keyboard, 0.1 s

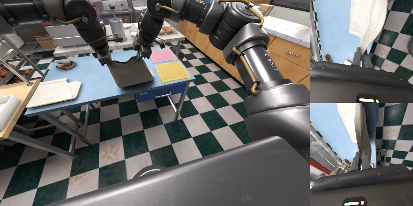R -92 295 549, -39 85 35, 26 47 -84, 6. L -236 301 508, -9 88 46, 26 47 -84, 7. Base. Head -14 52. Camera 1412, 0 78 62, 100 0 0

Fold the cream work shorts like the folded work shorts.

R> r6 s1 x1 L> r7 s1
